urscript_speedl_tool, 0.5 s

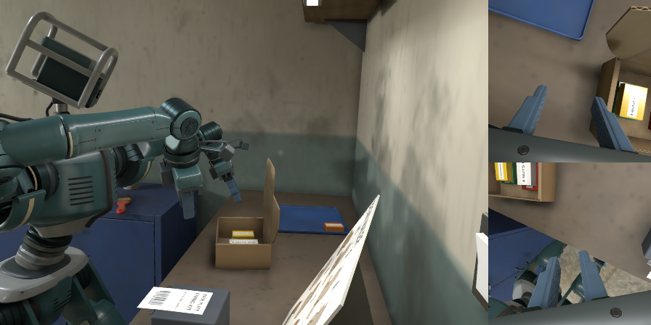R -111 251 840, 1 90 43, 34 40 -85, 24. L -14 338 1269, 41 91 1, 4 -1 -100, 55. Base. Camera 1352, 0 18 98, 100 -3 0

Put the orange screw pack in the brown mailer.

speedl(in_tool([0.000, 0.000, 0.000, 0.00, 0.00, 0.00]), a=5) # right
rq_move(200) # right
speedl(in_tool([0.201, -0.158, 0.088, 0.00, 0.00, 0.02]), a=5) # left
rq_move(128) # left
set_base([0.000, 0.000, 0.000])
